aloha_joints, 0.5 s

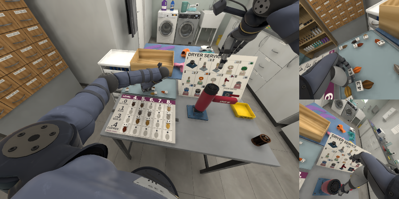R joints 99 18 -68 80 -118 97 -124, 622 -47 341, 0 0 -100, 100 0 0, 96, tips 15 -12 123, 21 106 124, 4 106 125, -13 107 122, -28 104 102. L joints 72 30 -82 69 49 -111 153, 611 316 21, 19 9 -98, 41 -91 0, 12, tips 15 -27 124, 15 -66 126, 6 -43 74, -10 -40 66, -22 -39 60. Torso joints 659. Base. Head 27 49. Camera 119 36 548, 58 30 -75, 46 -89 0
[1.250, 0.529, -1.425, 1.206, 0.847, -1.945, 2.671, 0.13, 0.015, -0.027, 0.124, 0.015, -0.066, 0.126, 0.006, -0.043, 0.074, -0.010, -0.040, 0.066, -0.022, -0.039, 0.060, 1.733, 0.308, -1.184, 1.402, -2.065, 1.698, -2.170, 1.00, 0.015, -0.012, 0.123, 0.021, 0.106, 0.124, 0.004, 0.106, 0.125, -0.013, 0.107, 0.122, -0.028, 0.104, 0.102, 0.659, 0.000, 0.000, 0.000, 0.480, 0.851]

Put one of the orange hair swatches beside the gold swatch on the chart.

[1.277, 0.555, -1.412, 1.275, 0.852, -1.985, 2.650, 0.00, 0.016, -0.037, 0.122, 0.017, -0.054, 0.122, 0.006, -0.043, 0.071, -0.010, -0.040, 0.063, -0.021, -0.040, 0.058, 1.733, 0.308, -1.184, 1.403, -2.065, 1.698, -2.170, 1.00, 0.015, -0.012, 0.123, 0.021, 0.106, 0.124, 0.004, 0.106, 0.125, -0.013, 0.107, 0.122, -0.028, 0.104, 0.102, 0.660, 0.000, 0.000, 0.000, 0.480, 0.850]
